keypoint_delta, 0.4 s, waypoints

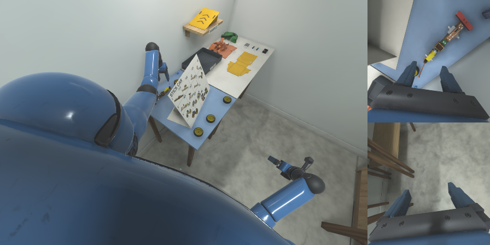R 558 740 158, 17 83 53, 86 14 -49, 94. L -150 618 735, 14 99 7, -98 13 16, 60. Base. Camera 1556, 0 86 51, 100 0 0

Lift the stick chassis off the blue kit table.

R500500500 L492559483485493520457512451 B500500500
